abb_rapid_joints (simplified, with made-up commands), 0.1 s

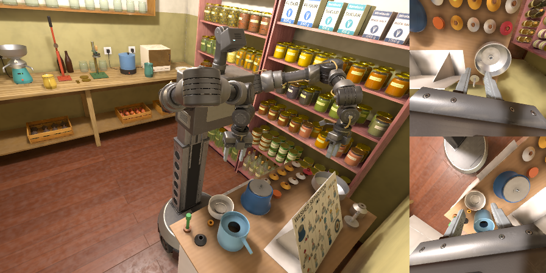R joints 120 19 -101 136 -68 19 -123, 358 -122 1129, 0 0 -100, 48 88 0, 58. L joints 119 39 -120 97 -72 17 138, 566 328 1122, 11 -3 -99, 14 99 -1, 31. Torso joints 814. Base. Camera 817 -680 1685, -64 54 -55, 59 80 11
T_ROB_R: MoveAbsJ [120.4,18.5,-100.9,136.3,-68.1,19.3,-122.8], v10, fine, tool0;
T_ROB_R: g_MoveTo 58.4;
T_ROB_L: MoveAbsJ [119.5,39.2,-119.9,97.1,-71.9,16.8,138.3], v10, fine, tool0;
T_ROB_L: g_MoveTo 31.0;
Set_torso [814.5];
Set_base [0.0,0.0,0.0];

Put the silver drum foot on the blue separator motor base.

T_ROB_R: MoveAbsJ [116.2,24.4,-105.7,136.1,-69.7,13.5,-113.3], v300, fine, tool0;
T_ROB_L: MoveAbsJ [115.0,39.6,-120.4,90.4,-65.1,12.3,128.7], v300, fine, tool0;
T_ROB_L: g_MoveTo 25.8;
Set_base [-0.1,0.0,0.0];
